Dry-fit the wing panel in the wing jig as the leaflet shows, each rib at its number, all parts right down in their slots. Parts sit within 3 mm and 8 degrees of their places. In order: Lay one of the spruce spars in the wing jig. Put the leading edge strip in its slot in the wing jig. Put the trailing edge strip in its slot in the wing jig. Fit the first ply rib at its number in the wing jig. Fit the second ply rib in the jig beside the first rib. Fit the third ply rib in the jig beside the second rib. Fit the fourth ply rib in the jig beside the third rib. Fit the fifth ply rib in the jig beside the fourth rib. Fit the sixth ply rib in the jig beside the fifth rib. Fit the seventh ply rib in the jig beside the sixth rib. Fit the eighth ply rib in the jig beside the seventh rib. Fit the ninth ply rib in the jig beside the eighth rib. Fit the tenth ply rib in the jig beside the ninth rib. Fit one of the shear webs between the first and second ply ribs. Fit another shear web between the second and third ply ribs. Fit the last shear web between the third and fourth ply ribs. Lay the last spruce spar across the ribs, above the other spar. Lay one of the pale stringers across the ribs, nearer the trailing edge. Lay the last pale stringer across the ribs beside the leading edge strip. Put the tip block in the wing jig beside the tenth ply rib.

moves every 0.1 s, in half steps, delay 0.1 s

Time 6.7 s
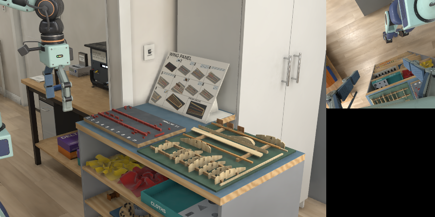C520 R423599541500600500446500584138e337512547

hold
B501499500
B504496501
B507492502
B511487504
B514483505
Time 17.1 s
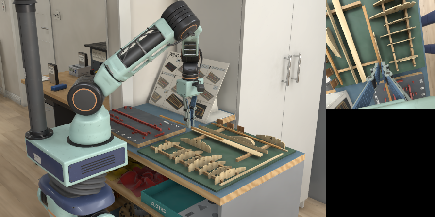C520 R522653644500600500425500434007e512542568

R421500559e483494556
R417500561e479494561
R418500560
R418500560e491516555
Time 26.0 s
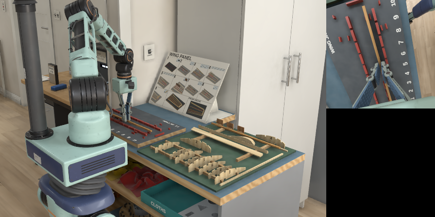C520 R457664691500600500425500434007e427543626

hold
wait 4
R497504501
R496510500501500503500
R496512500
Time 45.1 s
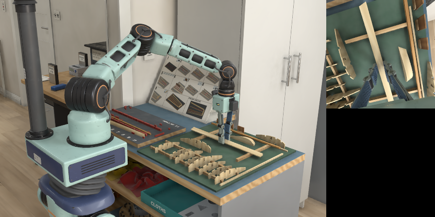C520 R562668638500600501576499566021e479568632

R500494500
R500484500
R500472500
R500462500
R500464500
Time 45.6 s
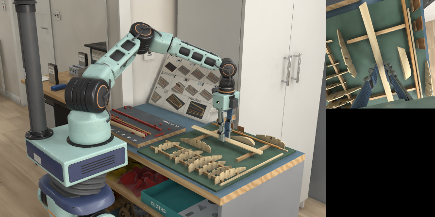C520 R562662638500600501576499566021e479564632

R500474500
R500486500
hold
hold
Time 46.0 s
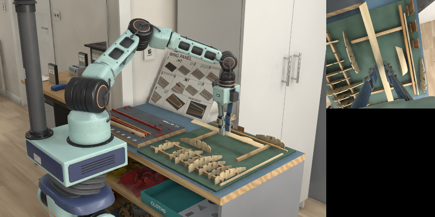C520 R562658638500600501576499566021e478562631

hold
R492488503500492500500
R480476511500482500500
R451472526500466500500e455472506
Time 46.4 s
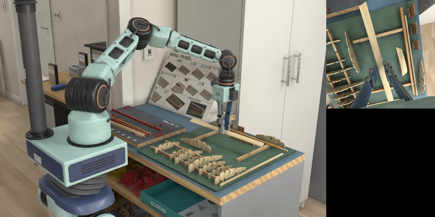C520 R560655640500600501571499570021e476560631

R425478539497448501500e434466510
R413486546498438499500e430464505
R418494546499434502500e436468500
R422498546499432502500e446472498
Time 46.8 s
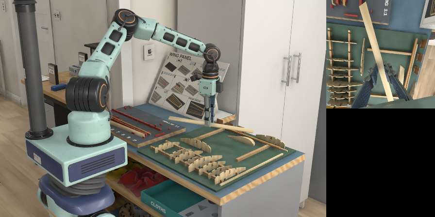C520 R542652649501600501533499594021e461552632

R426500548499432502500e451474496
R430502547500432500500e457476494
R436500545499434502500e464480492
R438500544499434502500e468482492
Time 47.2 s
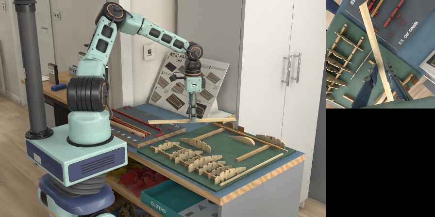C520 R525652660500600500475500597021e451547631

R439500547501432503500e471484491
R439500547502432501500
R443500549500434500500
R442500551500432500500
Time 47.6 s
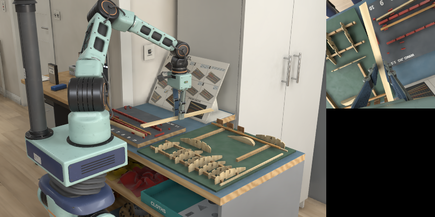C520 R513652669500600501435499576021e446544629

R443500553500430500500
R444500551500432500500e483498499
R445500554502434501500e483504503
R442502560502432501500
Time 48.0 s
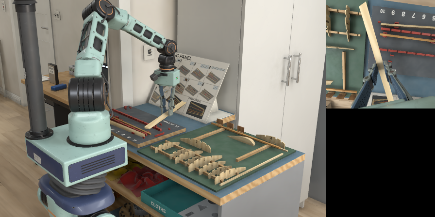C520 R501652681500600501406499533021e442543629

R442500561500432500500
R443500564500434500500
R442502570502434501500
R439508578502434501500
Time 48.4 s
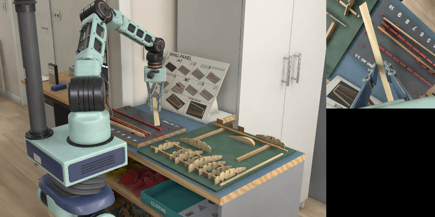C520 R487652695500600501402500481021e441546631

R441518577500438500500e497544527
R458536560502454501500e497548527
R475550537502470501500e501540522
R490544517502486501500
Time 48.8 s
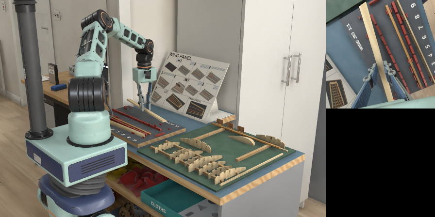C520 R477661709500600500416500446021e440557637

R498528504
R498514499502500501500
R501504498
hold
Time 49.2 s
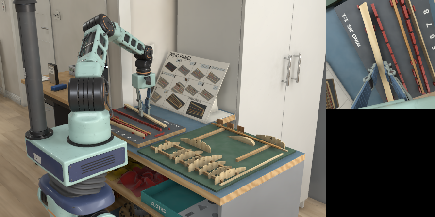C520 R477664709499600501416500445021e441558637

hold
R500500500
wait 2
R500506500
R500512500
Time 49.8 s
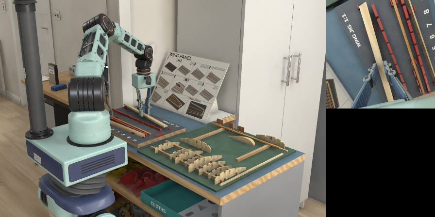C520 R477664709499600501416500445021e441558638

R500514500
R500512500
R500508500
R500508500
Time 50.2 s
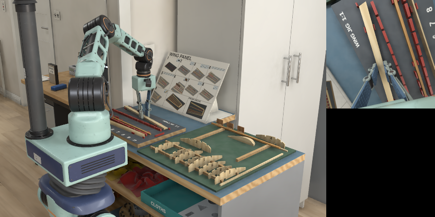C520 R477667709499600501416500445021e441560638

hold
R499502502
hold
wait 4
R499500502500500500515
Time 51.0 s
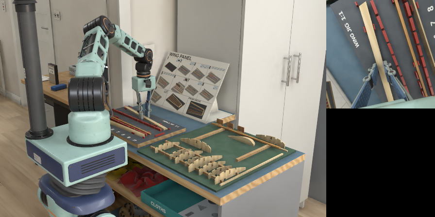C520 R477667709499600501416500445021e441560638

R499500502500500500510
hold
hold
hold
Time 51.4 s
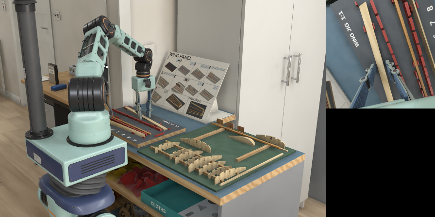C520 R477667709499600501416500445036e441560638

hold
R500500500500500500495
hold
R500500500
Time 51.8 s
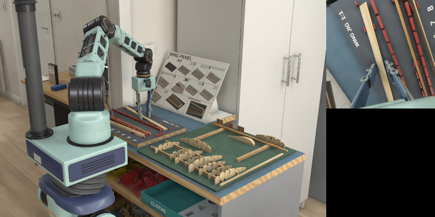C520 R477667709499600501416500445031e441560638

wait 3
R500490500
R500478500
R501456498
R503440493500504500500
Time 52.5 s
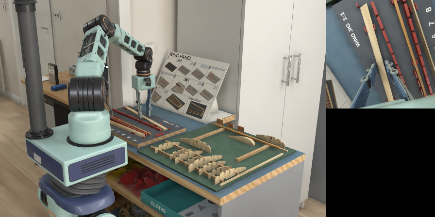C520 R477663709500600501416500445031e441557637

R518444464500512500500
R533462432499518502490e495444467
R544476412499522502500e497444463
R546488409498526499500
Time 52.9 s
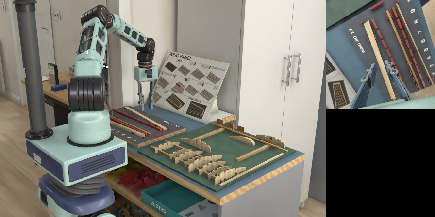C520 R484652696499600501410500456022e440545630

R547496410498530499500
R546500409498530499500
R548500408498532499500e508468473
R546500409497534501500e509474475
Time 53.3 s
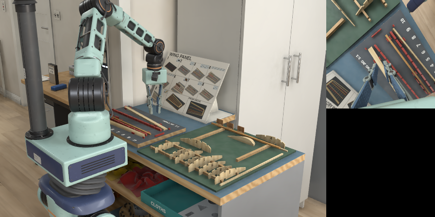C520 R494652676500600501402500478021e442536622

R546500409497536501500e511476476
R546500407498536499500e513476475
R546500409498536499500e517478477
R545500411498536499500e518484480
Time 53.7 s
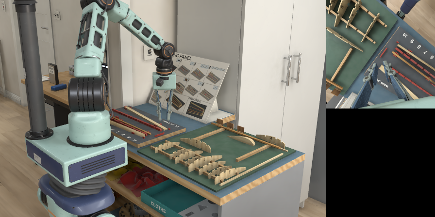C520 R503652658500600501400500503021e446530617

R547500411498536499500e519486482
R546498409500536500500e523488484
R546498409500536500500
R546500409497536501500
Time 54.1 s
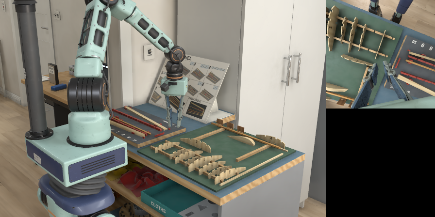C520 R515652635500600502406499534021e451527612

R545500411497534501500
R546500407498534499500e531498490
R546500407498532499500e533500491
R546502409498530499500e539502491
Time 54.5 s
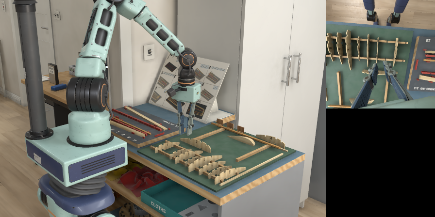C520 R524652618500600501416499554021e459526609

R547504411498528499500e544504491
R545508411498526499500e548508491
R538516425500520500500e547512493
R530522439500516500500e543516497
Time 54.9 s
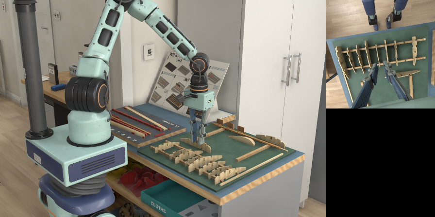C520 R535654597500600501430499572021e469528607

R518522464498510499500
R507520485
R502512496
hold
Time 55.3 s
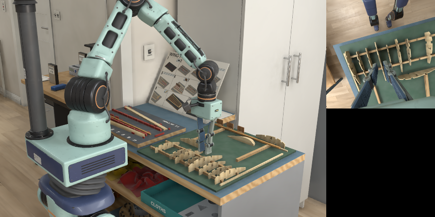C520 R538658591500600501433499575021e474530607

R500500500500502500500
hold
hold
R499512502
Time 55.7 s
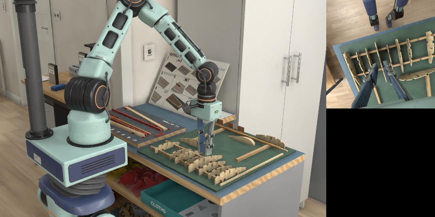C520 R538658591500600501434499575021e474530607

R499526502
R499536502
R500538500
R498530499
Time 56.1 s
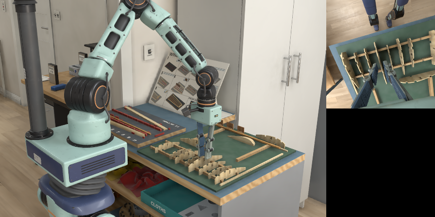C520 R538664592500600501434499575021e478534609

R500518500501502498500
R500508500
hold
hold
